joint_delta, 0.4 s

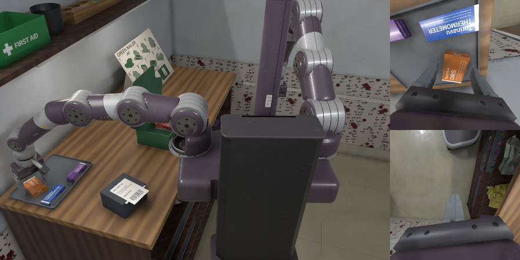R joints -8 47 -13 116 0 30 9, 457 -132 173, 0 0 -100, 1 100 0, 0. L joints 85 83 1 43 7 46 -38, 131 776 43, 10 13 -99, -78 62 0, 76. Torso joints 811. Base. Camera -746 152 908, 82 2 -57, 3 -100 -1

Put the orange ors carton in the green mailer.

R500500500500500500500501 L498536492467500498507500 B500500500
